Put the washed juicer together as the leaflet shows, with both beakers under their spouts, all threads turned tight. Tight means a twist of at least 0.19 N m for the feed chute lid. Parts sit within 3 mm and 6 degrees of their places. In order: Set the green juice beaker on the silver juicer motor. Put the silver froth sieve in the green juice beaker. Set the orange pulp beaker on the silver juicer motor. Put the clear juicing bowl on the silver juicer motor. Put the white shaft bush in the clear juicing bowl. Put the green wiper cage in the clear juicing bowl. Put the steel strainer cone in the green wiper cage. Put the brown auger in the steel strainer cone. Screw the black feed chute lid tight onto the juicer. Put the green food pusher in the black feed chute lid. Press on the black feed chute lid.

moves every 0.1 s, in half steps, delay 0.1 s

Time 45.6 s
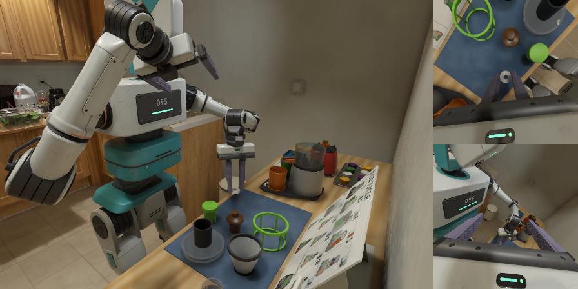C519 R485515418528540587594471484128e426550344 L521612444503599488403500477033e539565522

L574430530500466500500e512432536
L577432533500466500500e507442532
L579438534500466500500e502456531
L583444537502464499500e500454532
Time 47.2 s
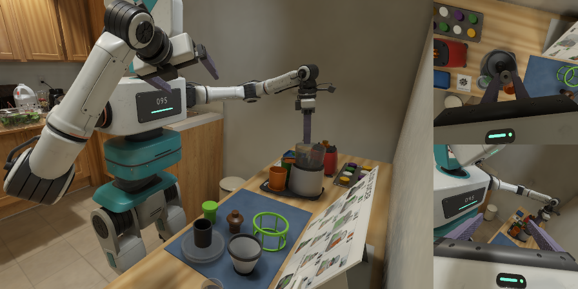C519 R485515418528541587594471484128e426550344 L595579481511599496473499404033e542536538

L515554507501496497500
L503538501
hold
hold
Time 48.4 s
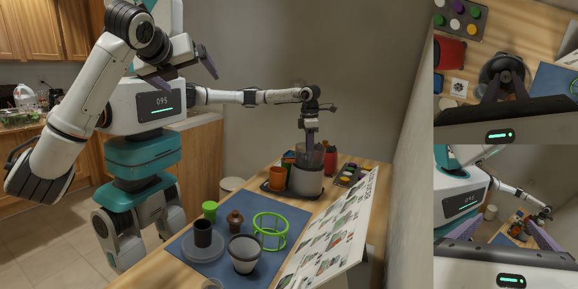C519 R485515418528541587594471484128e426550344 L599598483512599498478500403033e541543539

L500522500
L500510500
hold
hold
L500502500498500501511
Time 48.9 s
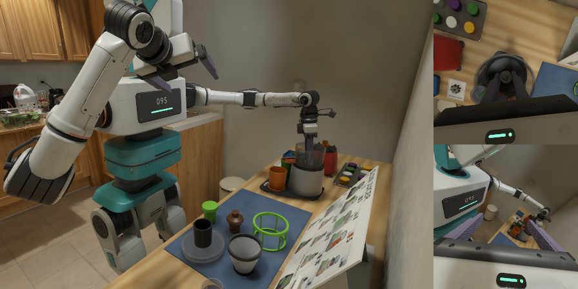C519 R485515418528541587594471484128e426550344 L599602483512599498478500403033e541544540

hold
hold
hold
hold
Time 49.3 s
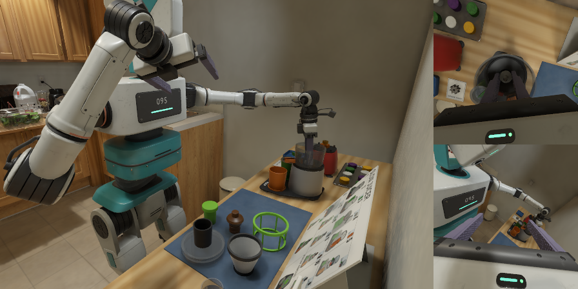C519 R485515418528541587594471484128e426550344 L599602483512599497478500403044e541545540

hold
L500488500
L500472500
L500448500
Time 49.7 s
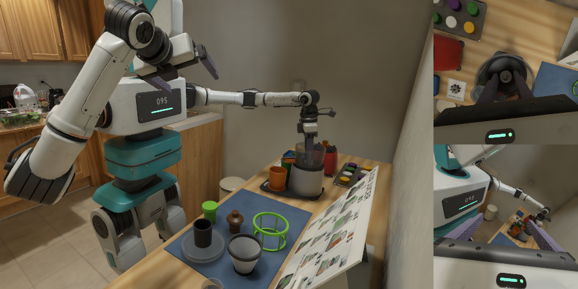C519 R485515418528541587594471484128e426550344 L599601483512599497478500403044e541544540

L500426500
L495414491
L487414479
L471434457502504499500
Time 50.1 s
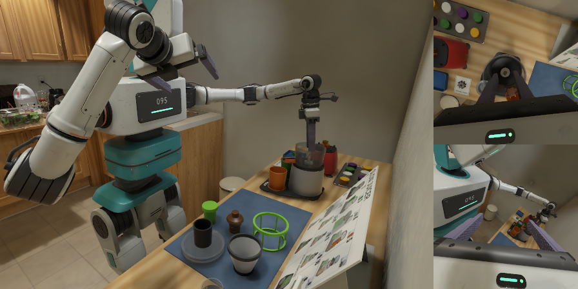C519 R485515418528541587594471484128e426550344 L599584482512599496478499403044e542539538

L453464431499510498500
L443488414496514495500
L440502411496520495500
L440514411496524495500e504504469
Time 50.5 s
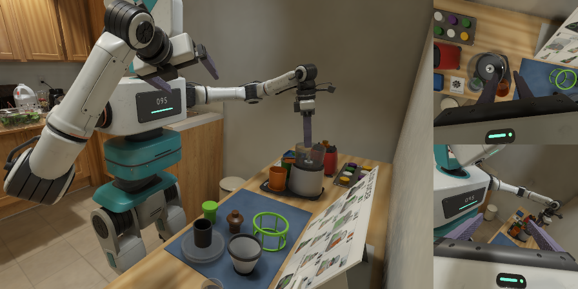C519 R485515418527541587594471484128e426550344 L588577466515599494470499405044e543536532

L440520411496524493500e505506471
L440524413496524493500e505510465
L440530413496524495500
L441538415494524496500
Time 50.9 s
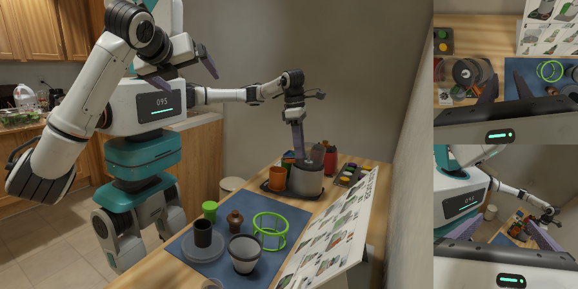C519 R485515418527541587594471484128e427550344 L575582447518598489453499412044e544537525

L444542416494524494500
L443544420496524493500
L443548420496524493500
L446552421494524496500
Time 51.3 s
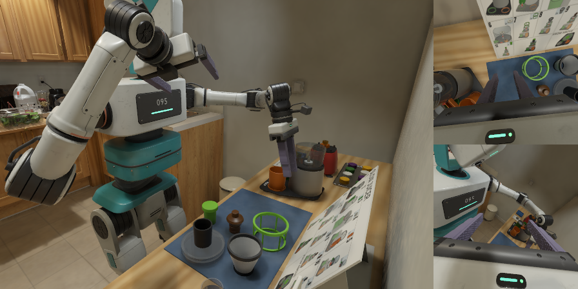C519 R485515418528541587594471484128e426550344 L562591429520596482437499422044e544542515

L444554424494522496500
L447556427496522493500
L448558429496522493500
L456554439496516495500
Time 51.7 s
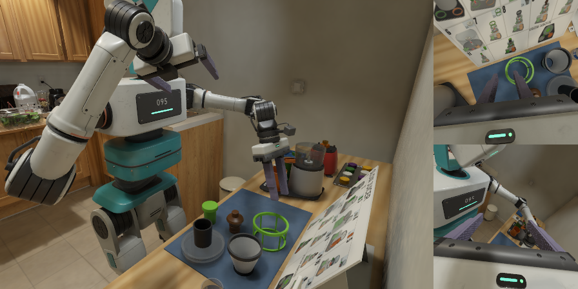C519 R485515418528541587594471484128e426550344 L551603412521595476425500434044e543548504

L468544456497510497500
L481530475497506499500
L492512490
hold
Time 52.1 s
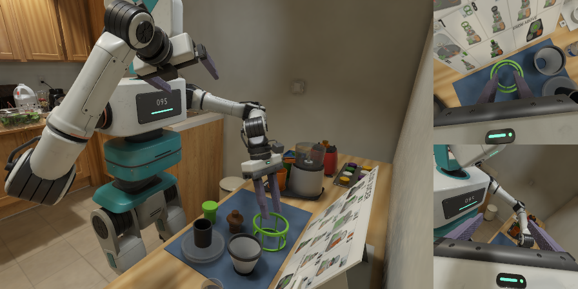C519 R485515418528541587594471484128e426550344 L544612404521594473420500440044e540553497

hold
hold
L500520500500500500505
L500542500
L500546500
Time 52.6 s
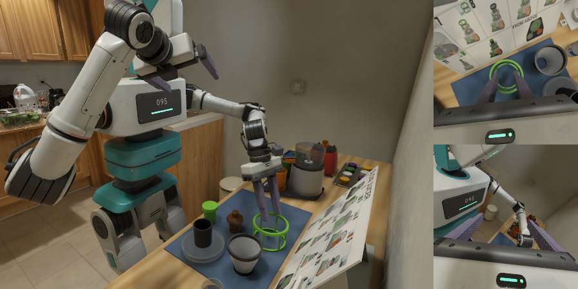C519 R485515418528541587594471484128e426550344 L544615404521594473420500440044e540554497

L500536500
L500520500501502502500
hold
L500500500500500500500
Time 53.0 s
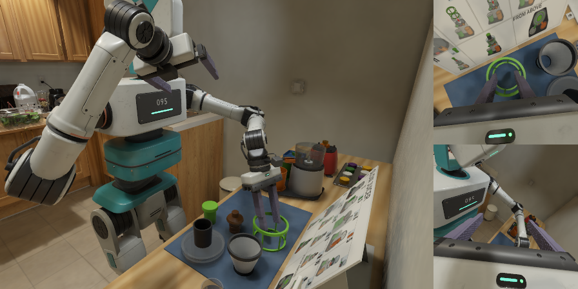C519 R485515418528541587594471484128e426550344 L544621404520594473420500440049e539558497

hold
hold
L500500500500500500527
hold
hold
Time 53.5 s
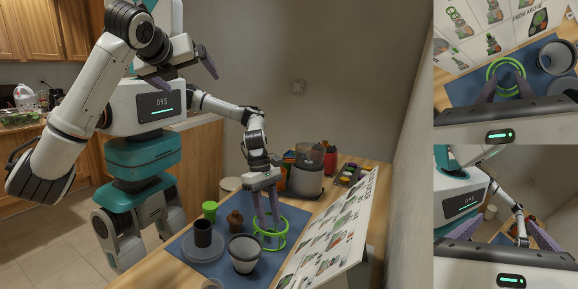C519 R485515418528541587594471484128e426550344 L544621404520594473420500440049e539558497

hold
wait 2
L500498500
L501482504
L504464507
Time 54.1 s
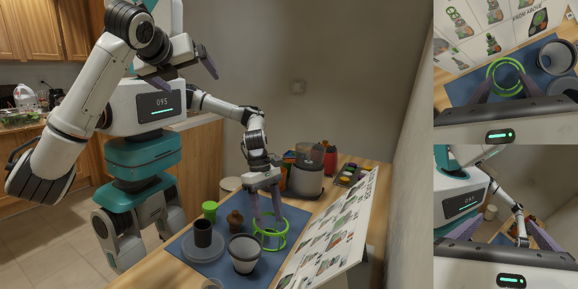C519 R485515418528541587594471484128e426550344 L544621404520594473420500440072e539558497

L514444523500494500500
L526428538500488500500
L531422548500486500500
L535420553500484500500
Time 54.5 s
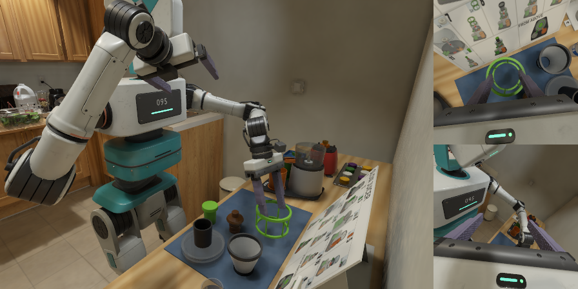C519 R485515418528540587594471484128e426550344 L547610408522594473423500437072e541552501

L539422558500482500500
L540424560500480500500
L541428564501480502500
L544430565503480501500
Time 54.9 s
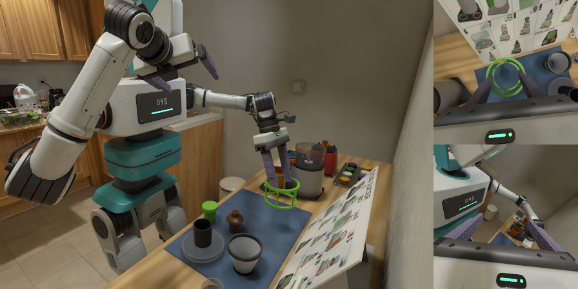C519 R485515418528540587594471484128e426550344 L556593421525594476432499427072e544545511

L546434567502480499500
L547438569500480500500
L548442572500478500500
L551446574500478500500e496470544
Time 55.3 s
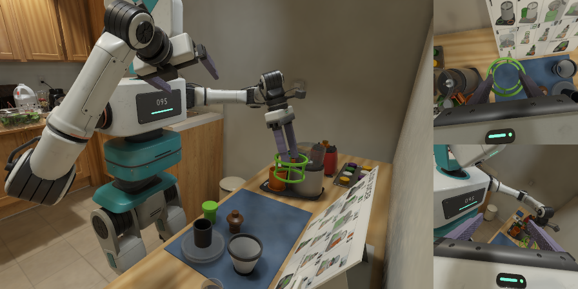C519 R485515418528540587594471484128e426550344 L565578436528594480444499417072e544538520

L554452577502478499500
L554456579502478499500
L557464580500478500500
L560470581500478500500
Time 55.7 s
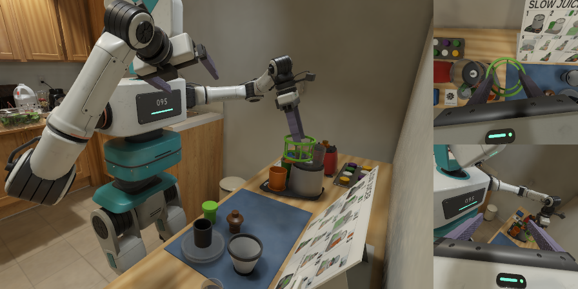C519 R485515418528541587594471484128e426550344 L577567452531594485458500409072e543533530

L560480583500478500500
L561488585502480499500
L560500581502486499500
L555508574500490500500
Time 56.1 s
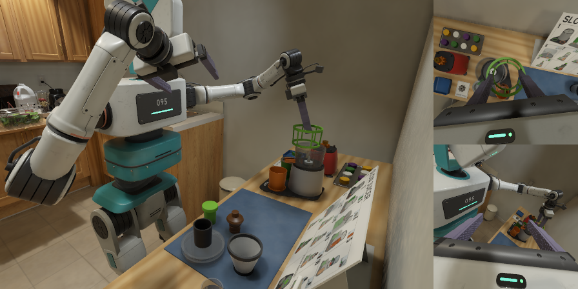C519 R485515418528541587594471484128e426550344 L590562471532594490473499404072e541532539

L542518553
L523522530
L510516511
hold
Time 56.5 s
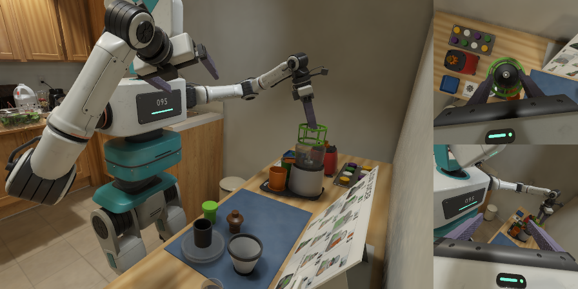C519 R485515418528541587594471484128e426550344 L599565483532594491477499403072e539534545

hold
hold
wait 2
L498498501
hold
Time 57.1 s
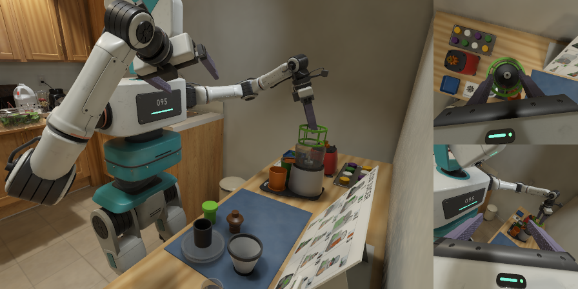C519 R485515418528541587594471484128e426550344 L599566483533594492478499403072e539534545

hold
hold
L501514497502500499500
L501530497
L501544497
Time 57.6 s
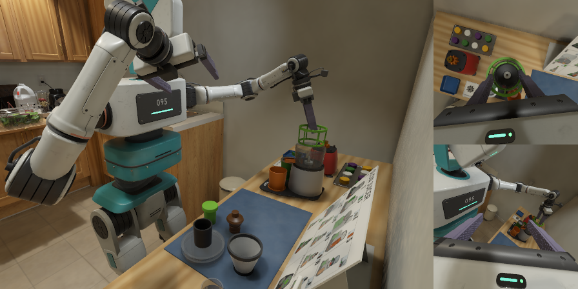C519 R485515418528541587594471484128e426550344 L599567483533594492478500403072e539534545

L500552500
L500554500
L500554500
L500552500
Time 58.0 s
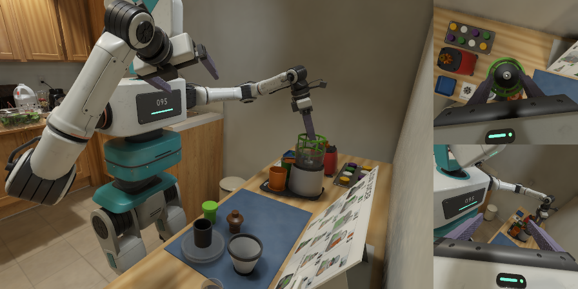C519 R485515418528541587594471484128e426550344 L599578483533594493477500403072e538538547

L500550500
L500540500
L501528502
L499514503
